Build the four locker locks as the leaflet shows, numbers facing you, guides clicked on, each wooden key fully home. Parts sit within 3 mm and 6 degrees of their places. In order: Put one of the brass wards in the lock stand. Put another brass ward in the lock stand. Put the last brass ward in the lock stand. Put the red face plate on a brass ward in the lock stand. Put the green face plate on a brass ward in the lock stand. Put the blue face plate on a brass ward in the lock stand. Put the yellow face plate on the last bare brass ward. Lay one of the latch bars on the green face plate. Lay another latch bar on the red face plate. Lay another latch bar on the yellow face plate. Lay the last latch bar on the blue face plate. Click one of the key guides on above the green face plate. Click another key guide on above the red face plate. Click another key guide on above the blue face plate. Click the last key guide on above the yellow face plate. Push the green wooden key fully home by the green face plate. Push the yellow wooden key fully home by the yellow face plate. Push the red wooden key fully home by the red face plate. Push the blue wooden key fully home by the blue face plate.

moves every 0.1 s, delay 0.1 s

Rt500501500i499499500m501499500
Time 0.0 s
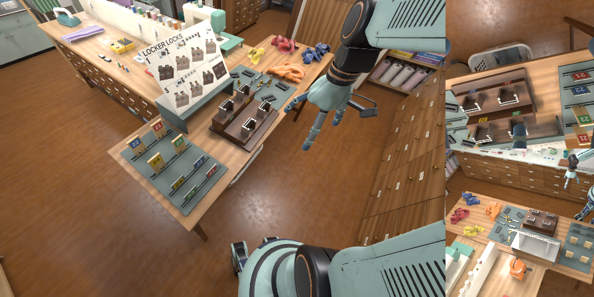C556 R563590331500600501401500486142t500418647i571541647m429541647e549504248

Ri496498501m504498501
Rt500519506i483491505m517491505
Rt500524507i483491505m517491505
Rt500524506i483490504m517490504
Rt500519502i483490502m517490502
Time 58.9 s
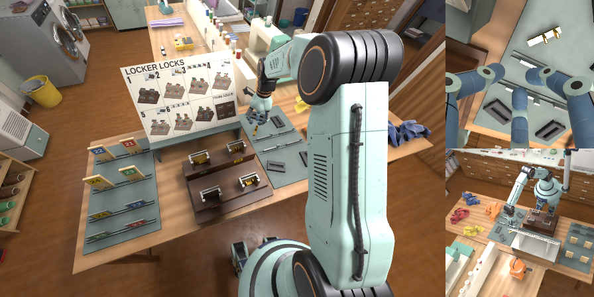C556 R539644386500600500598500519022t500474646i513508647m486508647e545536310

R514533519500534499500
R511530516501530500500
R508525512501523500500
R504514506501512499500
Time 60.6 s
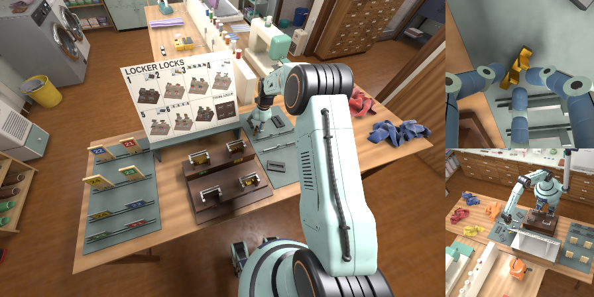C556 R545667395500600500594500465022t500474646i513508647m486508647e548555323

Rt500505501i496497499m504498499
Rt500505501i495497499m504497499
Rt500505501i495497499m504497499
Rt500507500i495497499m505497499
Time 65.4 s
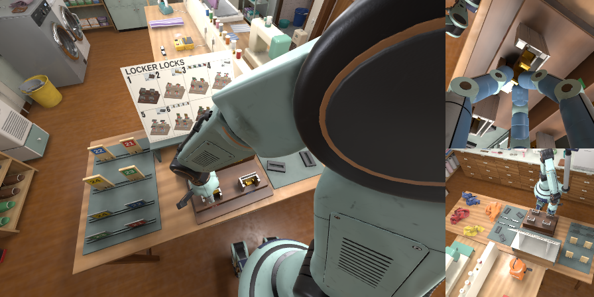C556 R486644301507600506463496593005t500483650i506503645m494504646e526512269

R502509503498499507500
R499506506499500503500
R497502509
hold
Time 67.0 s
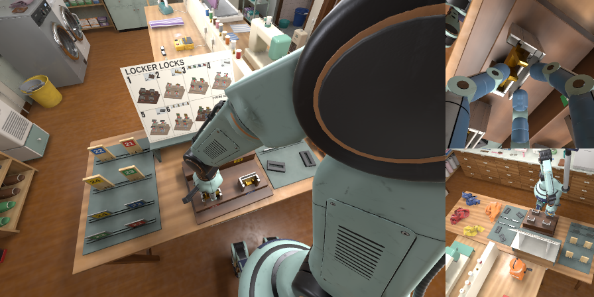C556 R486647303499600503462496593027t500479651i520510650m482511650e527513272

Ri508505502m491505502
Ri508505502m492504501
Ri508506502m493504501
Ri508506502m494504500
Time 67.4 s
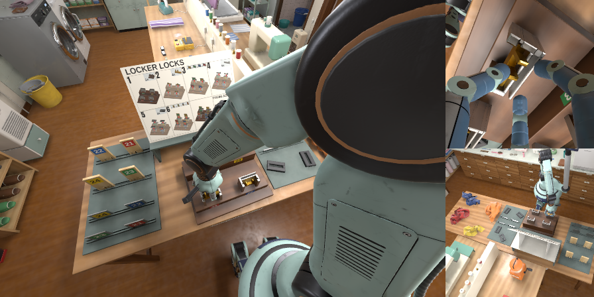C556 R486647303498600503462496593038t500479651i524512651m471517652e527513272

Ri508506502m494503500
Ri508504501m494503500
Ri506503500m494503500
Ri505502499m494504499
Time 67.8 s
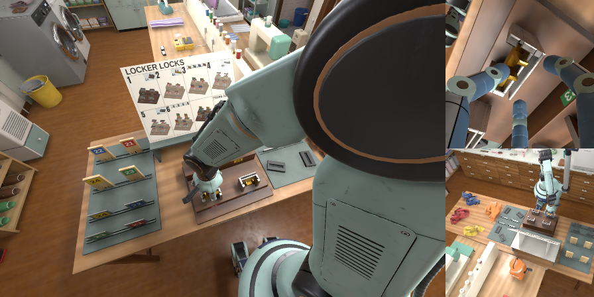C556 R486647303499600503462496593051t500479651i534519653m464521652e527513272

Ri505502499m495503499
Ri506503499m494504499
Ri506504499m494504499
Ri507504499m493504499
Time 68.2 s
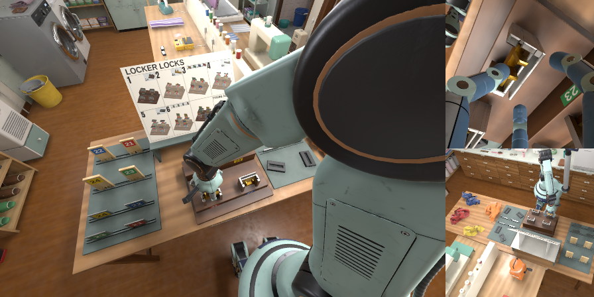C556 R486647303499600503462496593061t500479651i540522652m458525651e527513272

Ri507504499m493504499
R499501501i507504499m493504499
R499506501i507504499m494504498
R500510500i507504498m494503498
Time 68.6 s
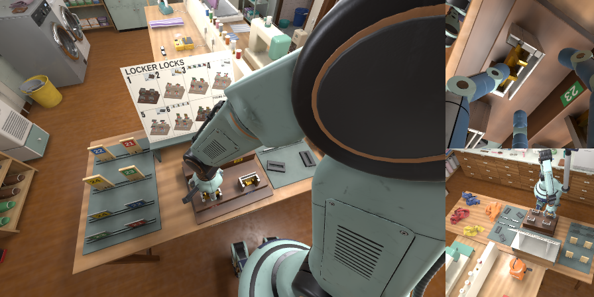C556 R486648304499600503462497593074t500479651i548526650m450530650e527513273

R500512501i507504498m494503498
R500513501i507504498m493504498
R500513501i507504498m493504498
R499512501i507504498
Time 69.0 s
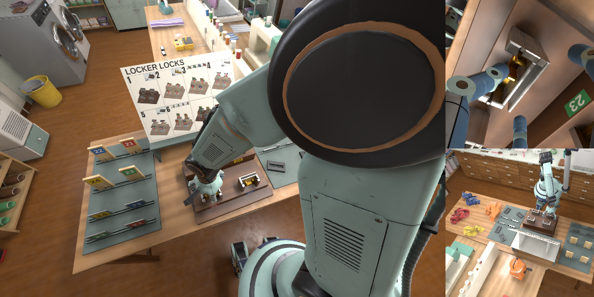C556 R486653303499600503462497593086t500478651i556531648m442534648e524515275

R499512501
R500511500
R502508496
R503504492
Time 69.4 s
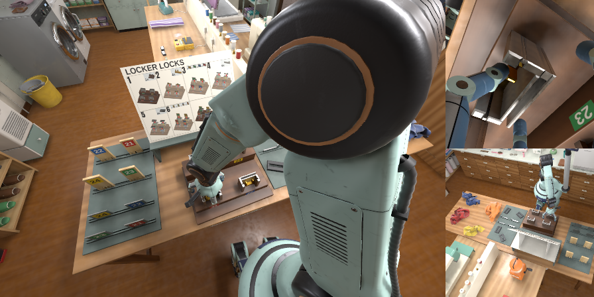C556 R486658303499600503462497593092t500479651i561534647m439536647e520518278

R505500489
R505494489i501501500
R503482494m499500500
R500472500i501501500
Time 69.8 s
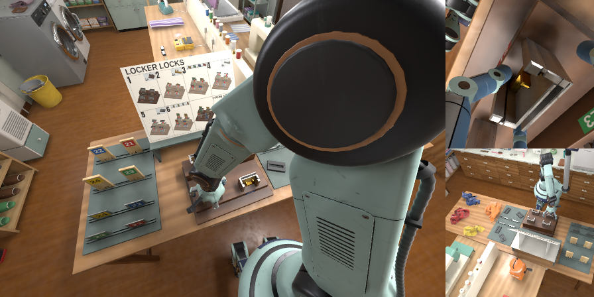C556 R488656299499600503462496593091t500481650i562535647m439536647e522517276

R498472504i501501500
R497478506m499501500
R498487505
hold
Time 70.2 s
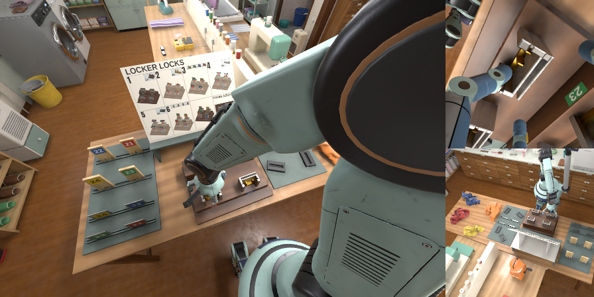C556 R487645301498600504462496593093t500482650i563536647m438536647e529512270

hold
hold
Rt500496499i491495502m509495502
hold
Rt500496499i491495502m509495502
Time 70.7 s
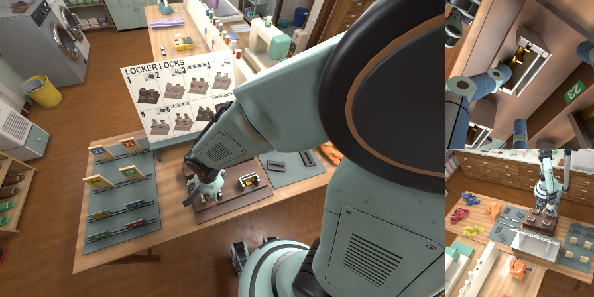C556 R487645301499600503462496593088t500480650i559534648m441534648e529511269

Rt500496498i491495501m509495501
Rt500496499i491495501m509495501
Rt500496499i491495501m509495501
Rt500498499i491495500m509495500
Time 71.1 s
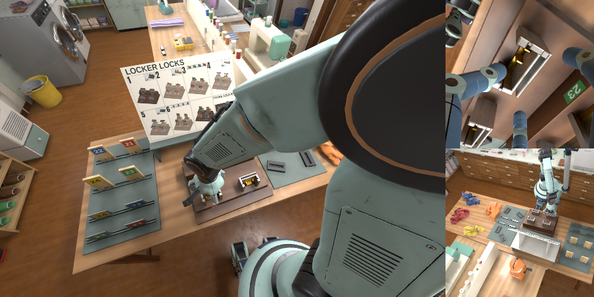C556 R487645301499600503462496593074t500474648i547527649m453528649e529511269

Ri491495500m508495500
Rt500500499i491495500m508495500
Ri492496500m507495500
Ri492496500m507495500
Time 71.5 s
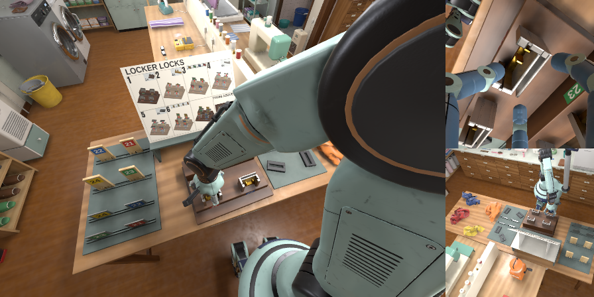C556 R487645301499600503462496593061t500473647i538522649m462523649e529511269

Ri493496499m507496499
R498499499i488493499m512493499
R487497496i488493499m512493499
R473496493i489494499m511494499
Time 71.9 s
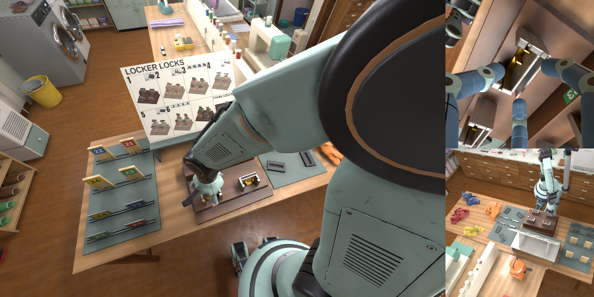C556 R485644300498600503462496593041t500473647i525514649m474515649e528511269

R460498489499501499500i490494498m511494498
R451500486499502500500
R448503485499502500500
R449505485
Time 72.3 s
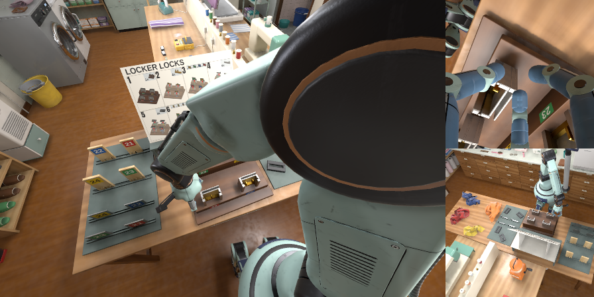C556 R468644295500600503464497593027t500473647i516509647m484509647e521514270

R448508485499501500500
R447509485499502501500
R448511485499502501500
R449511485
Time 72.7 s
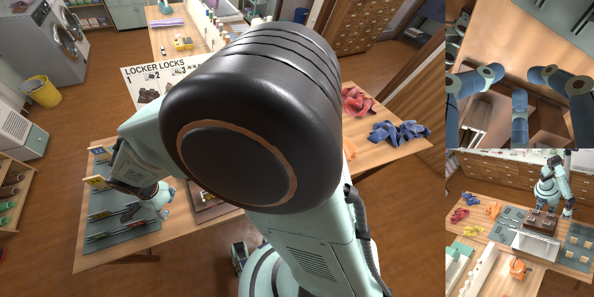C556 R445647288500600502466499594025t500473647i515509647m485509647e506521270

R449512485499501500500
R452511486
R460509489499501501500
R470505492
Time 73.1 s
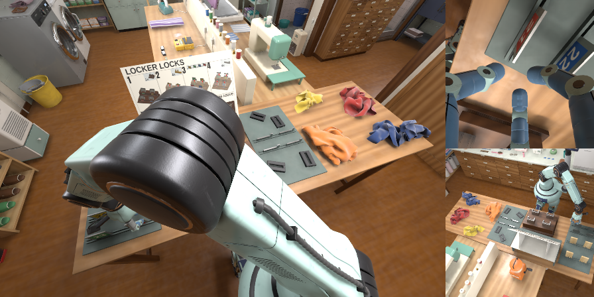C556 R424652281501600500468500595025t500473647i515509647m485509647e490533268

R484502496
R496501499
hold
hold
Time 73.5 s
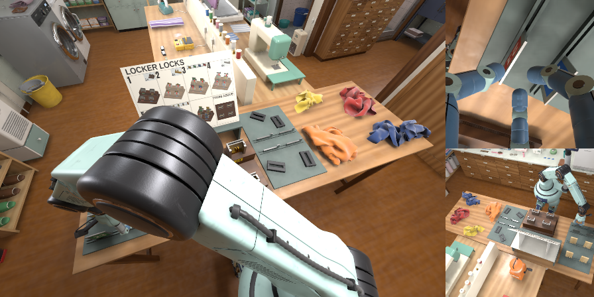C556 R417653280501600500468500595025t500473647i515509647m485509647e485537267

hold
hold
R500507498
R500514496500501500500
R499516496
